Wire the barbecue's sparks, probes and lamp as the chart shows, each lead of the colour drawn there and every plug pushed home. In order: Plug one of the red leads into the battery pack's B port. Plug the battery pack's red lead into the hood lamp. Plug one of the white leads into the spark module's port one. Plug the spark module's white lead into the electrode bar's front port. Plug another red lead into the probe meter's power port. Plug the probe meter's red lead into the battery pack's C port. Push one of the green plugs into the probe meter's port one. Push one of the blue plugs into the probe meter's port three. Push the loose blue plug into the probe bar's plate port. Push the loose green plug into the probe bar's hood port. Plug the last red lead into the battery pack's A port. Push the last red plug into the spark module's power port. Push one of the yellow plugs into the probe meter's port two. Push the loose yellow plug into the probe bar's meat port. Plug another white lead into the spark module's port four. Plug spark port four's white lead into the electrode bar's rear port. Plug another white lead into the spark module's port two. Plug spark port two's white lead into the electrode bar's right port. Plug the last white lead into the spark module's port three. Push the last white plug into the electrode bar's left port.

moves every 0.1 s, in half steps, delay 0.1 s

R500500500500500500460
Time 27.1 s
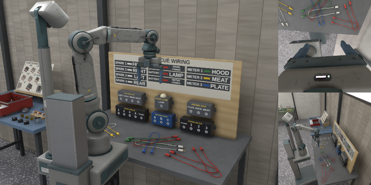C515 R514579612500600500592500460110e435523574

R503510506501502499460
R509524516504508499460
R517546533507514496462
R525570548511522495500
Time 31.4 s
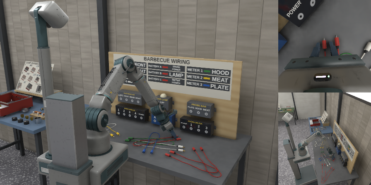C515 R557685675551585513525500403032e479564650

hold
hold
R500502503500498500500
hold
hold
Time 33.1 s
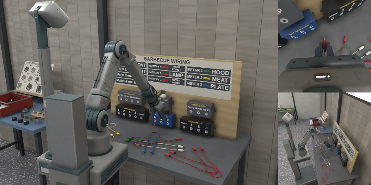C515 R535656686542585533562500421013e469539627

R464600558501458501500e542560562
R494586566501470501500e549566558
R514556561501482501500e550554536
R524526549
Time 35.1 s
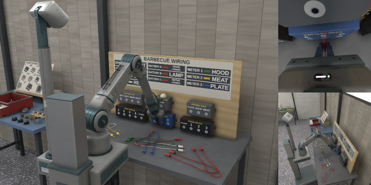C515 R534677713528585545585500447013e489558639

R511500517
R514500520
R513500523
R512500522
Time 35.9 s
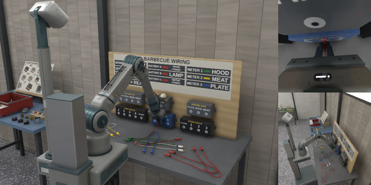C515 R536678715528585544585500447013e492560639

hold
R500500500500500500500
hold
hold
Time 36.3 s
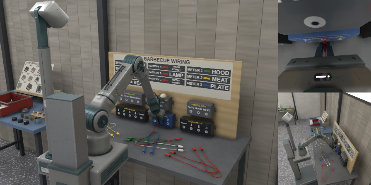C515 R536678715528585544585500447013e491560639

hold
R500500500500500500519
hold
hold
hold
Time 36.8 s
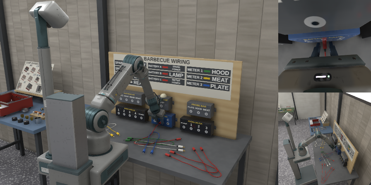C515 R536678715528585544585500447032e491560639

hold
R496488493
R491470484
R484458460500508500500
R478456433500518500500
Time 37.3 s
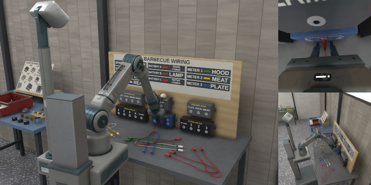C515 R535675713528585545585500447032e490557637

R480462409499528501500
R491468388496540501500
R517470380494546503500
R539466387496548504500
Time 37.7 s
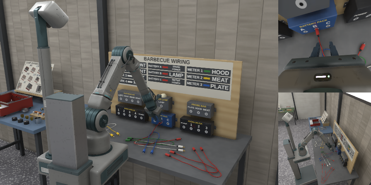C515 R532666695536586538572500431032e475546634

R560462394496548504500
R572460405496544504500
R570470420497538503500
R566488436497532503500
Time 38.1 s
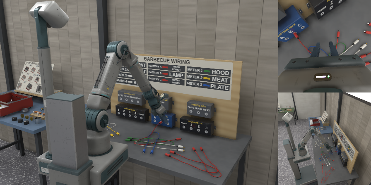C515 R542658672543587522545500411032e473539625

R548508458499522501500
R532520478500512500500
R519522494500506500500
R508518500
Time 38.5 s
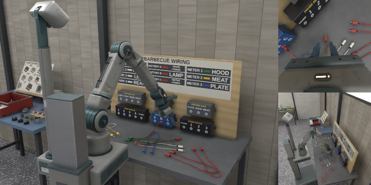C515 R553658662545588514529500404032e478540623

R504512502
R501508501
hold
hold
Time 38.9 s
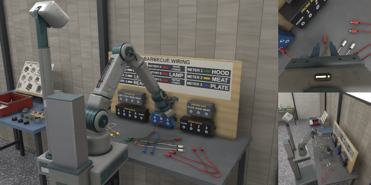C515 R554662662545588513528500404032e479542626

hold
R506518500
R510540502500498500500
R515560505
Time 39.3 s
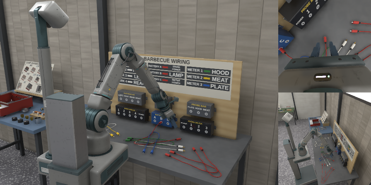C515 R555663662545588514529500404032e480543627

R518568505500498500500
R517570503
R517566503
R514552503
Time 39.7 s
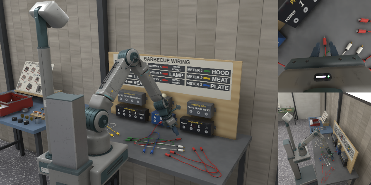C515 R558677663545588514530500405032e486552635

R511536503
R507518502
R503510500
hold
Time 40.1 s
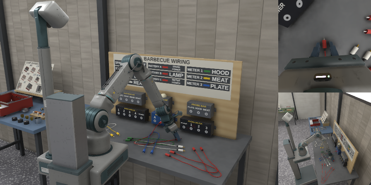C515 R561685664545588514530500405032e490559639

hold
hold
R500500500500500500468
hold
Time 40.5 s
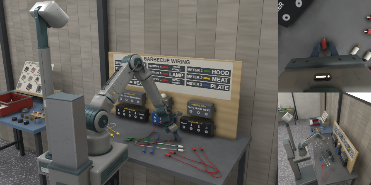C515 R561686664545588514530500405032e490559639

hold
hold
hold
hold
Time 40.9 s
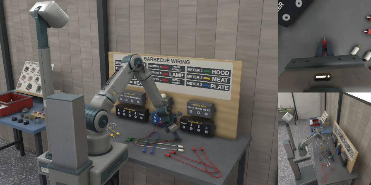C515 R561686664545588514530500405013e490559639

hold
R496478498
R489454500500498500500
R480422505500490500500
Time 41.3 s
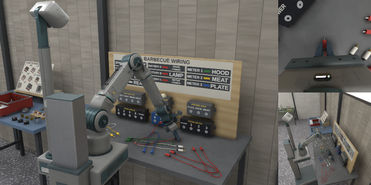C515 R560683664545588514530500405013e489558639

R470402515500482500500
R457392533500470500500
R440396550500458500500
R424418568500452500500e493452419
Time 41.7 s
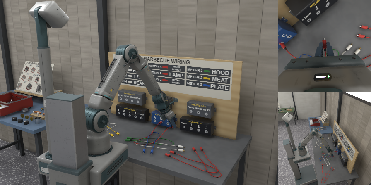C515 R553662669542588522546500411013e484544625

R410444582501450501500e498472445
R402462589501450501500
R404468593499452501500
R435468594500462500500
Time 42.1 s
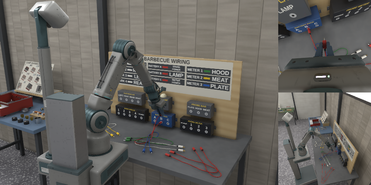C515 R533651686532588535574500433013e481537614

R472474592501472501500
R503488577501484501500
R520500553
R517504533
